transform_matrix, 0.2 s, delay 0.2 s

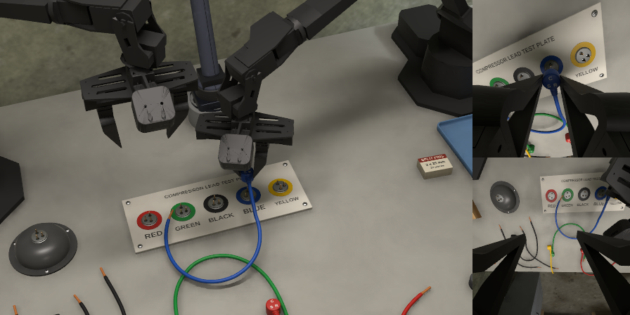R 284 -165 241, -2 -5 -100, -2 100 -5, 66. L 227 -4 65, 3 -2 -100, 42 91 0, 21. Camera 1110 -243 970, -70 18 -69, 29 96 -5
right matrix: -1.000 -0.016 -0.017 0.284 -0.015 0.999 -0.052 -0.165 0.018 -0.052 -0.998 0.241; gripper: 0.066
left matrix: -0.905 0.424 0.025 0.227 0.424 0.905 -0.017 -0.004 -0.030 -0.004 -1.000 0.065; gripper: 0.021

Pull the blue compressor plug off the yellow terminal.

right matrix: -1.000 -0.015 -0.018 0.285 -0.014 0.999 -0.053 -0.164 0.018 -0.052 -0.998 0.241
left matrix: -0.905 0.425 0.025 0.227 0.425 0.905 -0.017 -0.004 -0.030 -0.005 -1.000 0.047; gripper: 0.011
